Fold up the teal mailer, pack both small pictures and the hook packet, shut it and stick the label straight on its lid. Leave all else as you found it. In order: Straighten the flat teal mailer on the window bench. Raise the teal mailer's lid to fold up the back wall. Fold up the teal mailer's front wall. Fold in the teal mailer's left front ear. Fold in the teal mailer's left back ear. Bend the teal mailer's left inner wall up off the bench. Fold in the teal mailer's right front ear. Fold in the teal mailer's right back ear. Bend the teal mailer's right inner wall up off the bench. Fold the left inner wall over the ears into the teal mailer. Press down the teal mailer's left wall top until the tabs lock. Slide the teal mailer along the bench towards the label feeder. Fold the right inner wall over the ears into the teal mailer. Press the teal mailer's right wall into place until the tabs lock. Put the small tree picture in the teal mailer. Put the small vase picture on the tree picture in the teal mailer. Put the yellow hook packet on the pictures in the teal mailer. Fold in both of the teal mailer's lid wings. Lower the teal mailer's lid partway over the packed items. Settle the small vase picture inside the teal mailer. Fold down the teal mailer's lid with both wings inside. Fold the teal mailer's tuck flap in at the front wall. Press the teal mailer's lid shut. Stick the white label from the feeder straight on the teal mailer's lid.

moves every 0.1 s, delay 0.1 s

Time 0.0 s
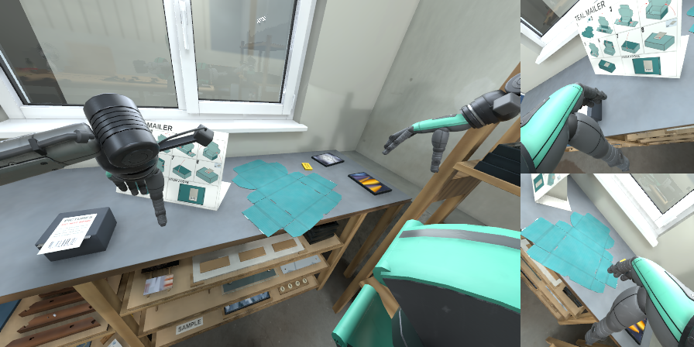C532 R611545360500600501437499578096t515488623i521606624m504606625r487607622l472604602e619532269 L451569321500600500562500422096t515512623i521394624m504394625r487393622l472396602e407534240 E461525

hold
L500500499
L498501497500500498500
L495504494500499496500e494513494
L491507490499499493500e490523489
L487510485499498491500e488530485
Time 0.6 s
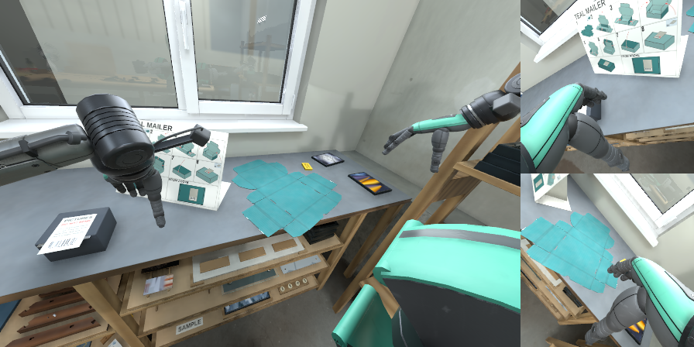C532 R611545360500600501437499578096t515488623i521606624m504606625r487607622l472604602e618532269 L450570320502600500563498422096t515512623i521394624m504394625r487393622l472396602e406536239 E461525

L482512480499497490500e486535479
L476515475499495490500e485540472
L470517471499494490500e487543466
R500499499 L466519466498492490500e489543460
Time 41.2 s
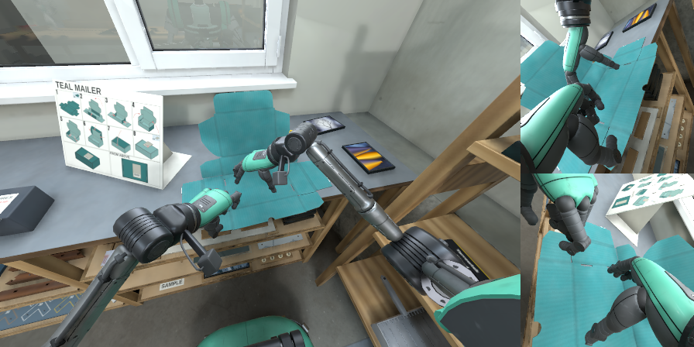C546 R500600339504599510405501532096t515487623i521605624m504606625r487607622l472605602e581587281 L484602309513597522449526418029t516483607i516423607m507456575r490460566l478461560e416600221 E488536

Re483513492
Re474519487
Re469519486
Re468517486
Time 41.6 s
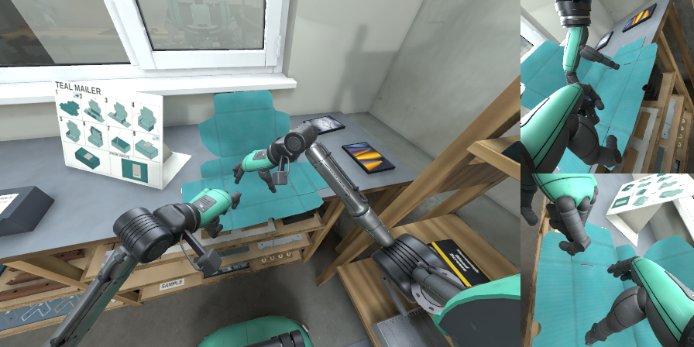C546 R500600339504599510405500532096t515487623i521605624m504607625r487606622l472605602e575591278 L483602309513597522449526418029t516483607i516423607m507456575r490460566l478461560e416600221 E488536

Re469514487
Re478508492
hold
R500499500
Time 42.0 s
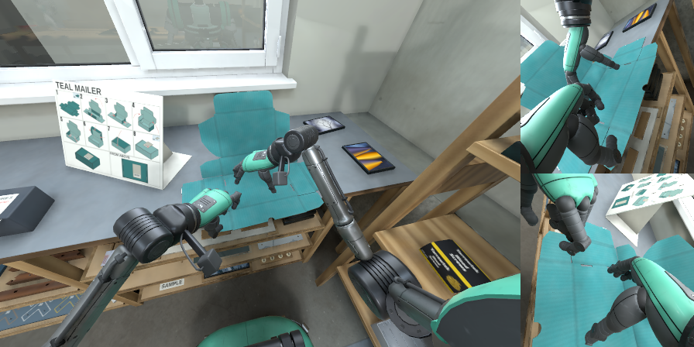C545 R500600339504599509405500532096t515487623i521605624m504607625r487606622l472605602e563597273 L483602309513597522449526418029t516483607i516423607m507456575r490460566l478461560e416600221 E488536

hold
hold
R518501510500494500500
R537503520500488500500 L503500501
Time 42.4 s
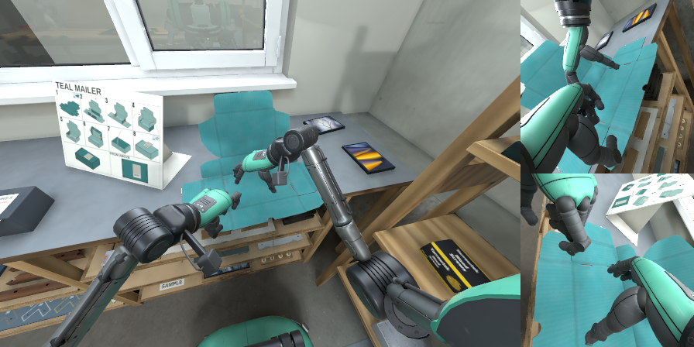C545 R501600339504599510405501531096t515487623i521605624m504607625r487606622l472605602e563597273 L483602309513597522449526418029t516483607i516423607m507456575r490460566l478461560e416600221 E488536

R548504527500485500500 L516504504
R548505527500484500500 L530508507501500499500
R545506526500484500500 L537510508502500498500
R539507524500484500500 L537510509503500498500
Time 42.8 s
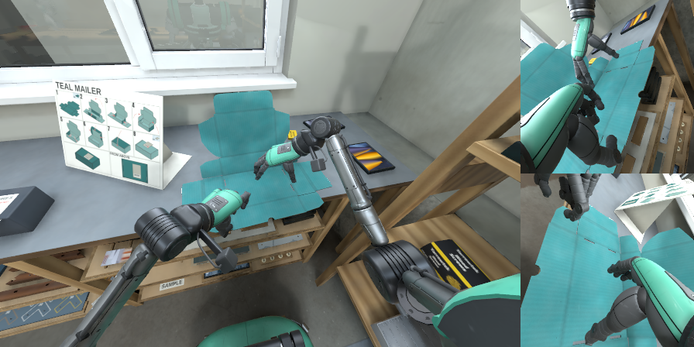C546 R519602350502599510401501510096t515487623i521605624m504607625r487606622l472605602e571593277 L491604311514596523450527418029t516483607i516423607m507456575r490460566l478461560e420601223 E488536

R526511520500483500500 L535513509503500499500
R514515516501482500500 L534516509503500498500
R504523512500483499500 L533520508503500498500
R501527509500486499500 L530520507503500498500e515503503
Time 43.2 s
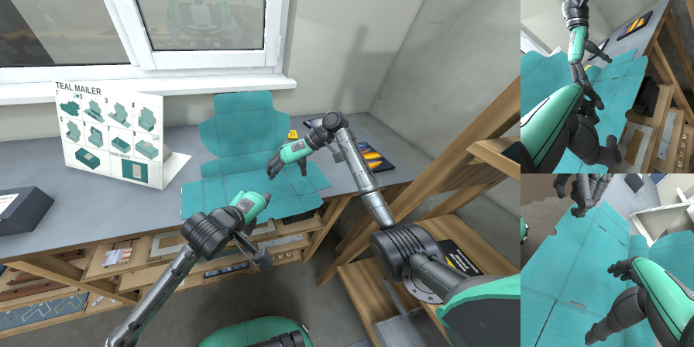C546 R529607357499599511401501486096t515487623i521605624m504607625r487606622l472605602e575587284 L506610315516595526450531419029t516483607i516423607m507456575r490460566l478461560e430604226 E488536

R500520505500491500500 L519513504e507501503
L507504502502500499500e501500502
R499500500501500500500
R499499499
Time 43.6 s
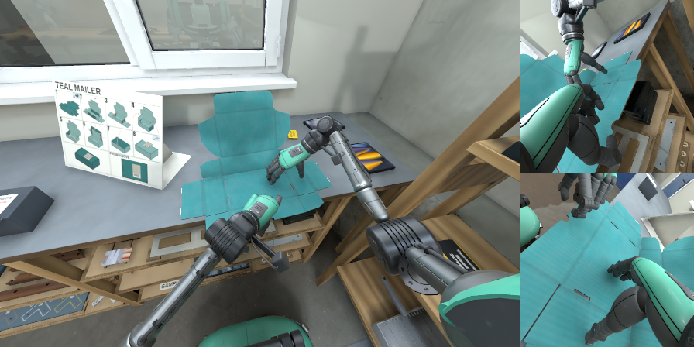C546 R529613359498599510403501475096t515487623i521605624m504607625r487606622l472605602e573584287 L513614317517594529451534420029t516483607i516423607m507456575r490460566l478461560e434605227 E488536

hold
L500500500
hold
R500501500 L500504500
R500504500 L500510501
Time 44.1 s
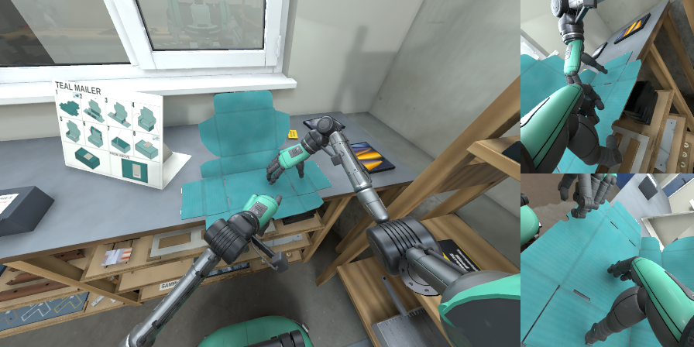C546 R529613359499599511403501476096t515487623i521605624m504607625r487606622l472605602e573585286 L512614317518594529451534420029t516483607i516423607m507456575r490460566l478461560e434605227 E488536

R500506500 L499516501
R500507501 L499518502
R500508501 L499514504
R500511500 L497507510
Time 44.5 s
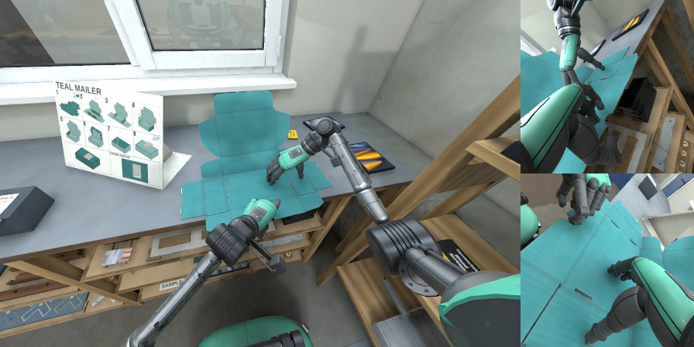C545 R529615360497599511403500475096t515487623i521606624m505607625r487606622l472605602e573585287 L512621318518594529451534420029t516483607i516423607m507456575r490460566l478461560e434605226 E488536

R500512500m499499501 L496501515
L495500517
L496494514499499500500e498497514
L497484509497497501500e496495519
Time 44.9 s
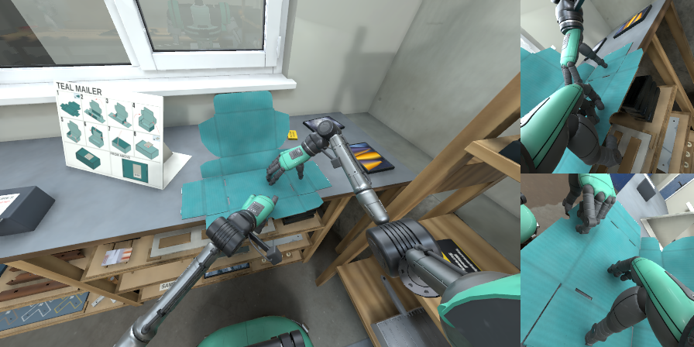C545 R529615360496599511403499475096t515487623i521606624m505607624r487606622l472605602e573585287 L511622324518594529451534420029t516483607i516423607m507456575r490460566l478461560e433604230 E488536

L498477508496496502500e496492525
Rt501501501m499499502 L497474511496495502500e495489529
L496476515496496502500e498489529
L494478519497496502500e499489528
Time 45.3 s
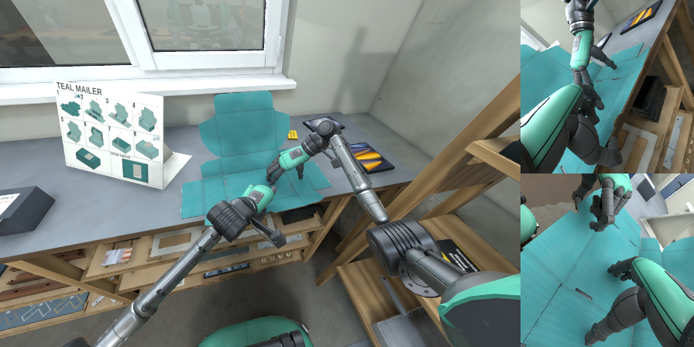C545 R529615360496599511403499475096t515487623i521606624m504607624r487606622l472605602e573585287 L509613327514596526455529416030t517485608i516423607m507456575r490460566l478461560e432602238 E488536

Rt500502501m499498503 L494482523498496501500t499498499e497487528
L493486525498495500500t498498498e494484528
L492491527499496500500t498497498e492483527
L492495528499497501500e493485523
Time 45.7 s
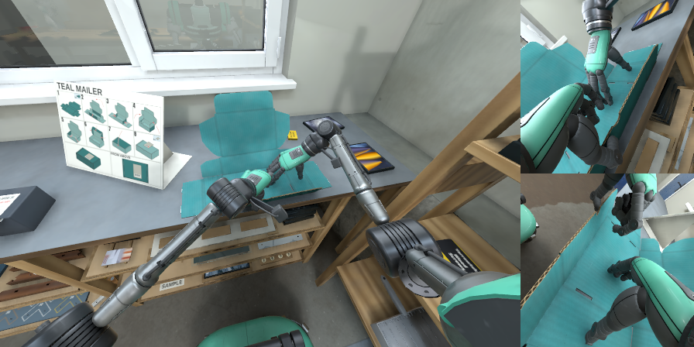C545 R529615361495599512403498475096t515488623i521606624m503607626r487606622l472605602e573585287 L507607335511597524460526412030t517485607i516423607m507456575r490460566l478461560e430597249 E488536

L491500528t498498499e497489517
Rt501501500m501498501 L492505528500499500500e501492511
Rm502497501 L492510527
L492514525t498498499
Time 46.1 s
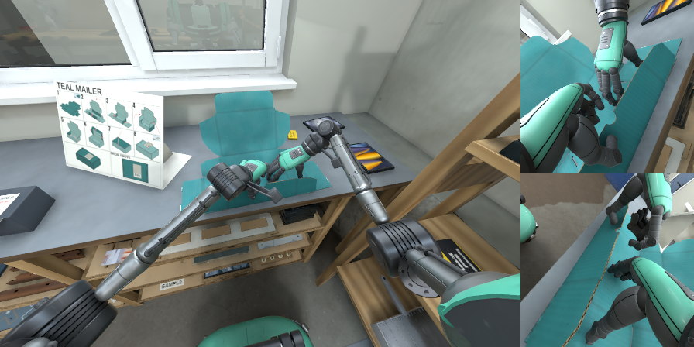C545 R529615361495599512403498476096t515488623i521606624m502607626r487606622l472605602e573585287 L504607344510597524461526411029t517484607i516423607m507456575r490460566l478461560e429592257 E488536

Rm502497501 L496510512t497498499
L502497493
Rt501500500m503497501 L507489477
Rm503497502 L509491467t498500500
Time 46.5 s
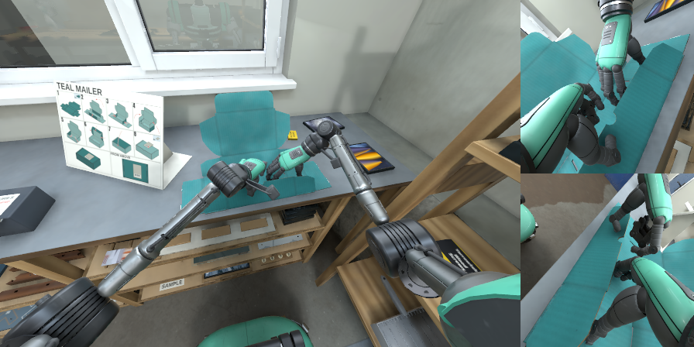C545 R528615361495599512403498476096t515488623i521606624m503607625r487606622l472605602e573585287 L504608345510597524462526411028t515482606i516423607m507456575r490460566l478461560e429591257 E488536

L510501464t499501500
Rm502496502 L511510464t500501500e502515477
Rt500498499 L509512472t501501500e503513480
Rt500496498m502496502 Lt502501500
